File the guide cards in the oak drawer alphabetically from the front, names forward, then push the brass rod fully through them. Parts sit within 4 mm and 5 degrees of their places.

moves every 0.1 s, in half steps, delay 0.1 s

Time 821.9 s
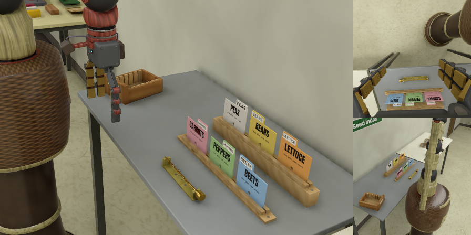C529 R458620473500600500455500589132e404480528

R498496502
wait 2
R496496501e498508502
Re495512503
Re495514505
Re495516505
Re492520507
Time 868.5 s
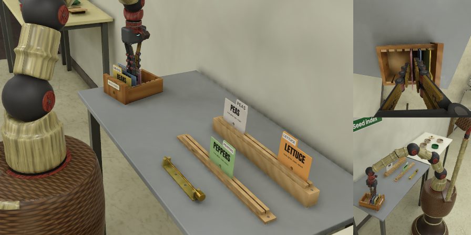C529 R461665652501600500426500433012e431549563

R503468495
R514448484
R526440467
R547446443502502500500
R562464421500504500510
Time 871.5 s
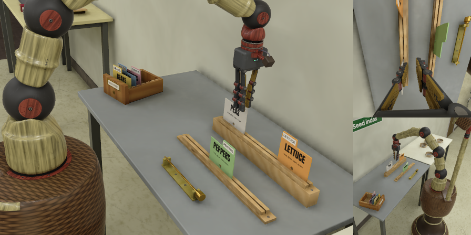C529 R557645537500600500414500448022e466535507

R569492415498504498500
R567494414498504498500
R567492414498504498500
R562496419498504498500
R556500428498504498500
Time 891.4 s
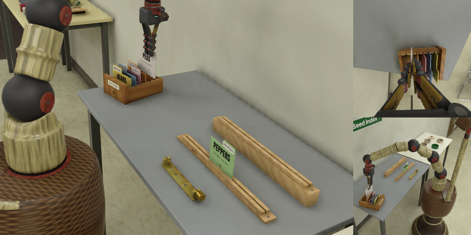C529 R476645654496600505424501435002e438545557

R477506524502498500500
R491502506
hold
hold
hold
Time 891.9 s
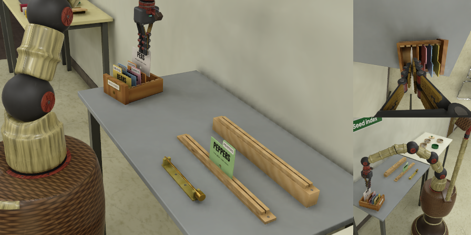C529 R471647660496600506425501434002e436548562

hold
hold
R503496497
R503496495
R503498495
hold
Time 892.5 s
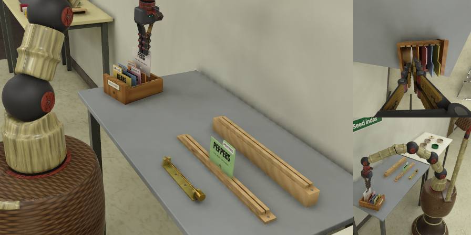C529 R471647660496600506425501434002e436548562

hold
hold
R501502496
R501510496502498500500
R501516496
R501514496
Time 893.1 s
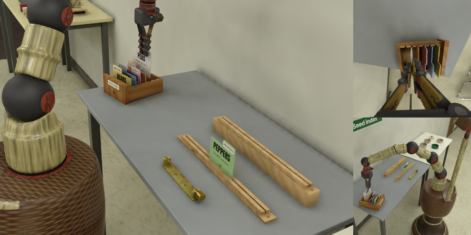C529 R472648659496600506425501434002e436548562

R501512496
R501512496
R503510495
R503508495
R501510496498500498500
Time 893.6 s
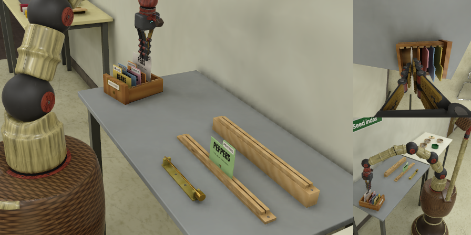C529 R472653659496600506425501434002e437549563

R498516500495500495500
R493528505493500492500
R492538507491500492500
R495538503
R498532500
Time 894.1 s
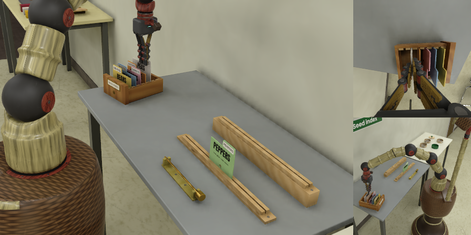C529 R471659660500600502425501434002e436554567

R501520496
R501512494
hold
hold
hold
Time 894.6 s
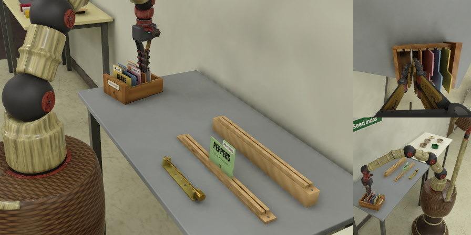C529 R471665661501600501425502434002e436556568

R500498498500500500510
R500498498500500500506
hold
hold
hold
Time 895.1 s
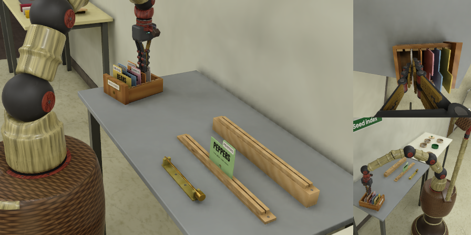C529 R471665661501600501425501434002e436556569

hold
hold
hold
hold
R501484496
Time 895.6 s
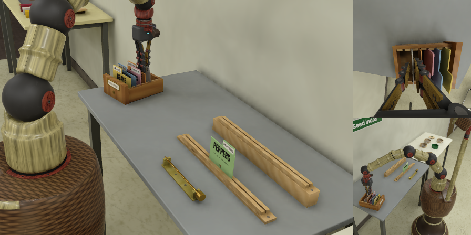C529 R471665661501600501425501434012e436556569

R501470494
R508450481
R516440463
R530448435502502500500
R540466410500504502510
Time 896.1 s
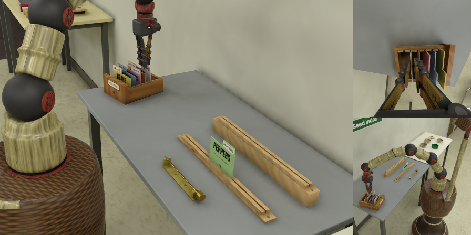C529 R472657657501600501425502434012e435551564

R546482397500506502500
R548488398
R546494397498504500500
R546494397498506500500
R547496395498506500500
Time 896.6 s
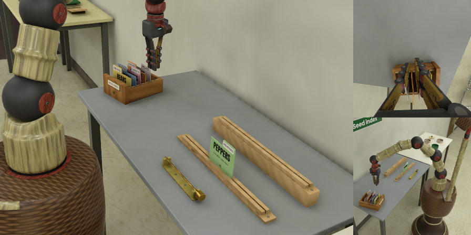C529 R484653633500600502423501437015e438539548

R547496395498504500500
R545496395498504500500
R546496397498504500500
R546496397498504500500
R546496397498504500500
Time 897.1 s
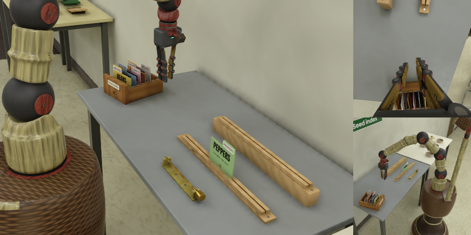C529 R496653606501600502420501440022e440532532

R544496397498506500500
R544496397498506500500
R544496397498504500500
R546496399498504500500
R546496399498506500500
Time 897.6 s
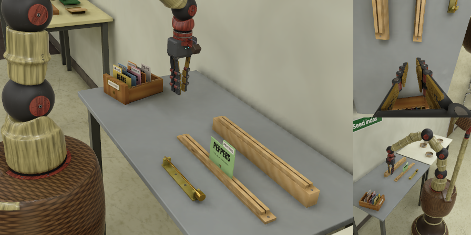C529 R508652579500600501418501443022e441528519

R546498399
R544496397498504500500
R544496397498504500500
R546496399498506500500
R546496399
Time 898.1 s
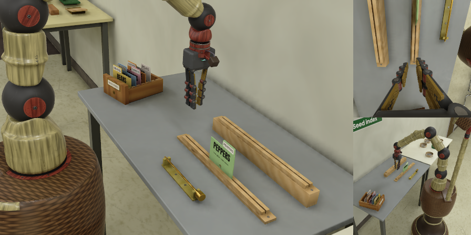C529 R520652553500600501415500447022e444526509

R544496399498504498500
R544496399498506498500
R544498399
R546498399498504500500
R542502407498504500500
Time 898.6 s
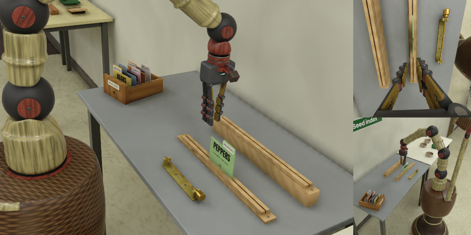C529 R532653526500600501413500451022e448527501

R538504418498504500500
R525506442
R513506466
R503504484
hold
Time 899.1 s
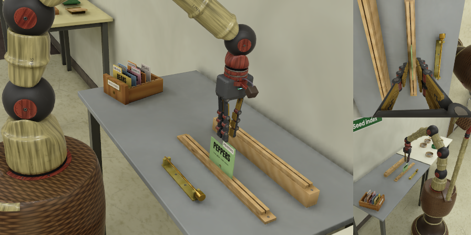C529 R541655508499600501412500453022e454529495

hold
hold
R498496500
hold
R495496503
hold
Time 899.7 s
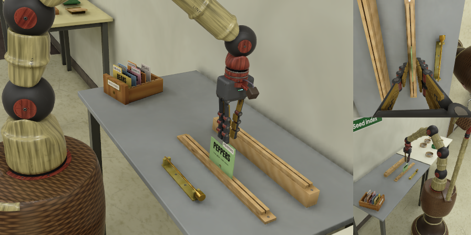C529 R541655508500600500412500453022e454529495

hold
hold
R497504497498502498500
R497516497
R496532499
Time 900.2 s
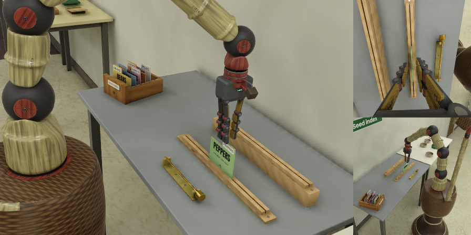C529 R541656508500600500412500453022e454529495

R498540500500500500478
R498536500
R498524500
R496510499500500498500
hold
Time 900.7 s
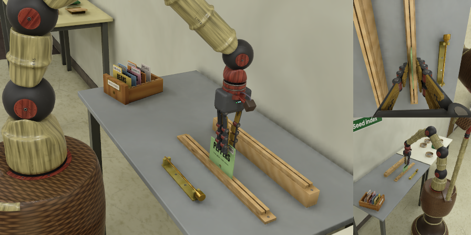C529 R541665508500600500411500453018e458532496

hold
hold
hold
hold
R498484500
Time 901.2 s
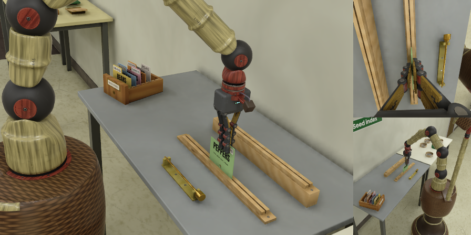C529 R541665508501600500411500453003e458532496

R497470503
R489456522
R478452544
R467456571500498500500
R458464589502496500500
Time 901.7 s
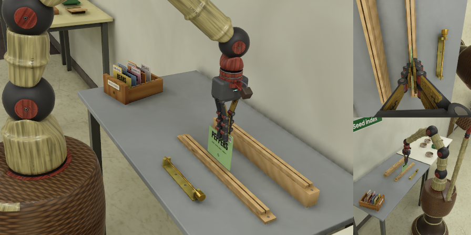C529 R538656514501600499412501453002e454529497

R456472599502494502500
R458472600503494503500
R458474600
R456474599504496501500
R454474601504494501500
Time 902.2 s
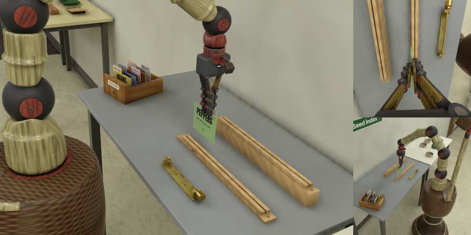C529 R527650540500600500413500450002e446526504

R456474601
R458476601502496500500
R458476600502494502500
R456476599503494503500
R456476601504496501500
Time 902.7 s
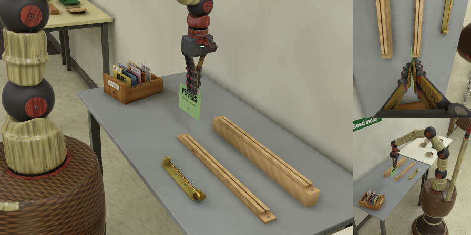C529 R517644567500600501416500446002e442525512

R454476599504496501500
R456474601504496501500
R458476600503494503500
R458476600
R458476600504496501500
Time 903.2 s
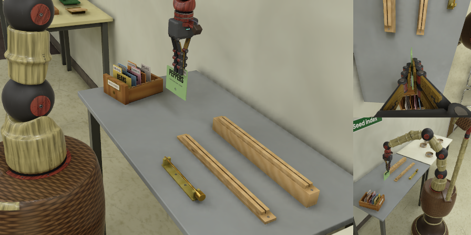C529 R505638593499600503418501442002e439527522

R458474601504496501500
R456476599504494501500
R456476599
R459476598502496500500
R459476598503496503500
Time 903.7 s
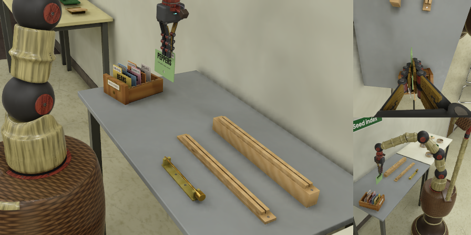C529 R494633620499600504420501439002e439530534

R458478600503494503500
R459482598
R458490600504496501500
R459502598504494501500
R460522592504494501500
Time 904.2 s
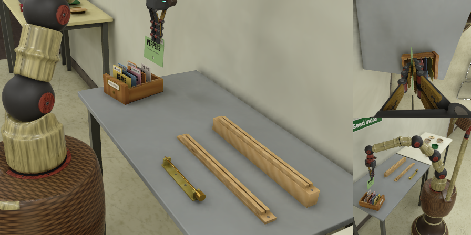C529 R483629647497600505423501436002e438538549

R466542583
R475562560504498501500
R484572535
R494558511
R500536500
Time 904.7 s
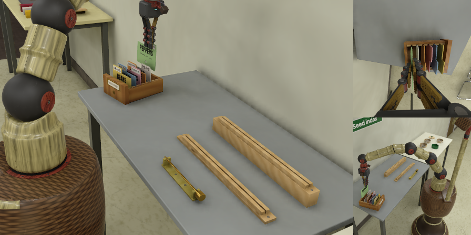C529 R476643664496600506425501434002e438550564

R503512497
R501504494
hold
hold
hold
hold
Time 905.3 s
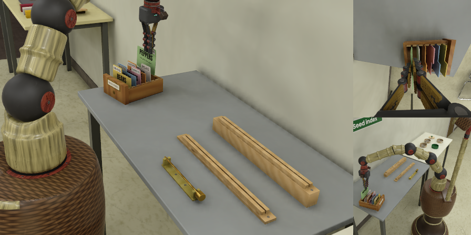C529 R476647664496600507425502434002e438552565

R503496495
hold
R503496495
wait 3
R498504498498498500500
R496514499
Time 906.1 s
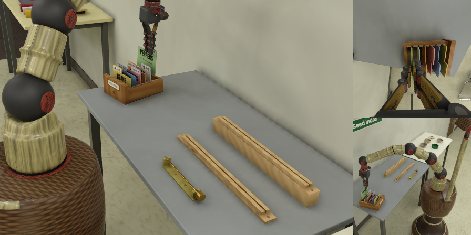C529 R476647664496600507425502434002e439552565

R496518499498498500500
R498516498
R501512496
R501510494
R503510495
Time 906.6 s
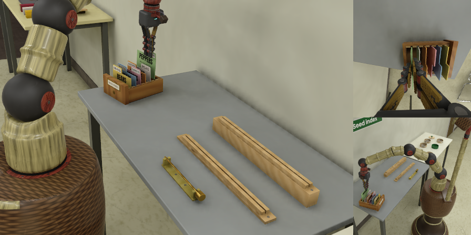C529 R476651664497600505426501433002e439554567

R504510493500500498500
R501512496498500498500
R496514501497500495500
R493528505493500494500
R492536507493500492500
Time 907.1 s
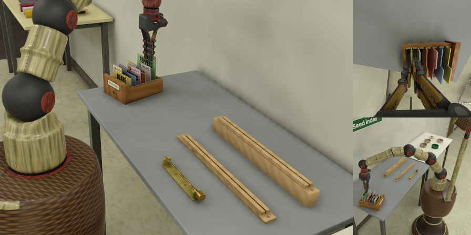C529 R476655664498600504426501433002e439555568

R495538503495500495500
R498530498
R501522496
R501512494
R501504496
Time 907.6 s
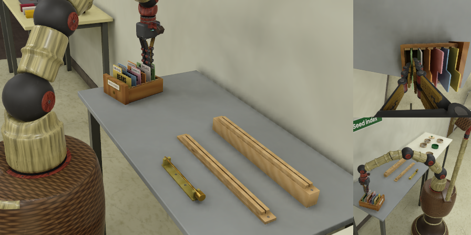C529 R475664665502600500426501433002e438560572

hold
hold
R500500498500500500510
R500500498500500500506
hold
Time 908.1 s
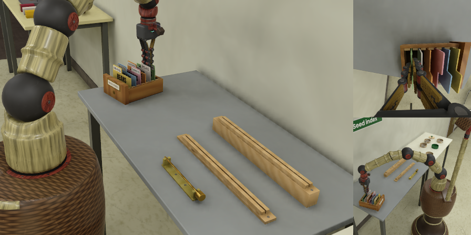C529 R475665665502600500426501433002e438561572

hold
hold
hold
hold
hold
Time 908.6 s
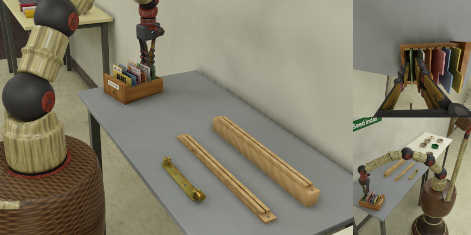C529 R475666665502600500426501433016e438561572

hold
hold
hold
hold
hold
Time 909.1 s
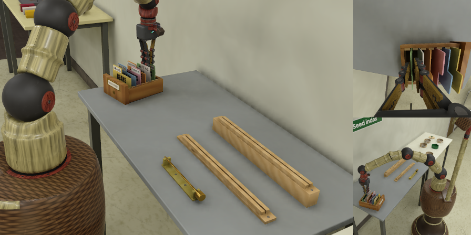C529 R475666665502600500426501433012e438561572

hold
R501482496
R501466494
R504442480
R509434459
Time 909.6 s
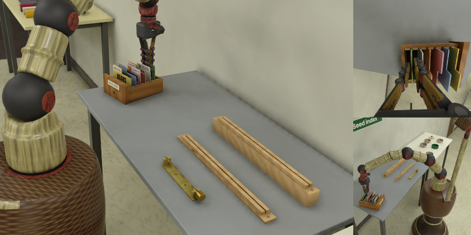C529 R475663665502600500426502433012e438559571

R517442428503502503500
R525468401503504505532
R528490385503504505500
R528500385503504505500
R526508387503506505500
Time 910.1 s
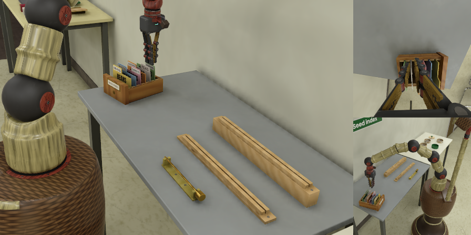C529 R480652646500600503425502434012e438544555

R526510387505506505500
R527510385503504505500
R528510385503504505500
R528510387503504505500
R526512387503504505500
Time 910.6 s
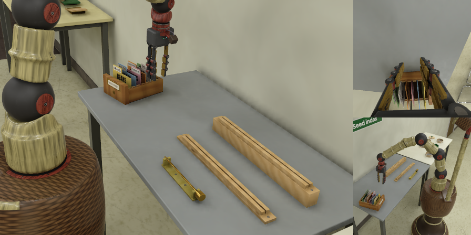C529 R487656617496600508422501438044e439534536

R526510387503504505500
R528512387503504503500
R528512387503504503500
R526512387503504503500
R526510387503504505500
